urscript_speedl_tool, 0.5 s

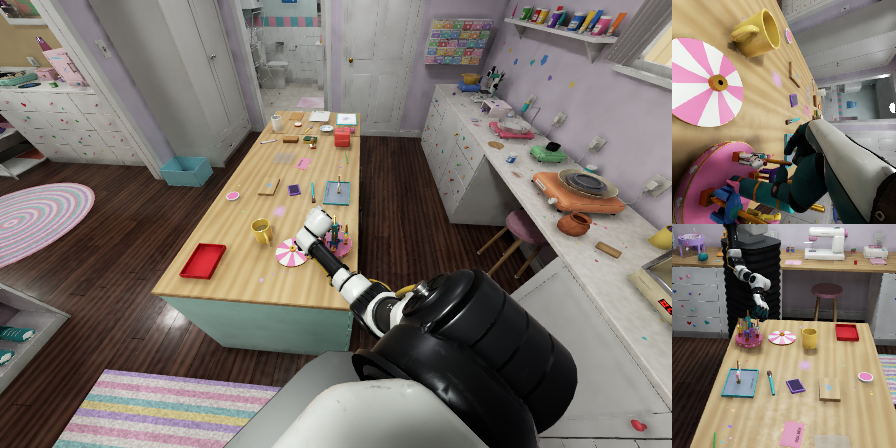R -50 674 626, 42 82 39, -68 0 73, 9, tips 17 30 106, 18 65 107, 6 43 74, -10 40 66, -21 39 60. Base. Head -44 47. Camera 803, 0 73 69, 100 0 0

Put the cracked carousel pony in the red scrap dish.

speedl(in_tool([0.001, 0.000, 0.001, 0.00, 0.00, 0.00]), a=5)
rq_move(247)
set_thumb([0.000, 0.007, 0.002])
set_index([0.001, -0.008, 0.001])
set_middle([0.000, 0.002, 0.000])
set_ring([0.000, 0.000, 0.002])
set_little([0.001, 0.001, -0.002])
set_base([0.000, 0.000, 0.000])
set_head([0.00, 0.00])
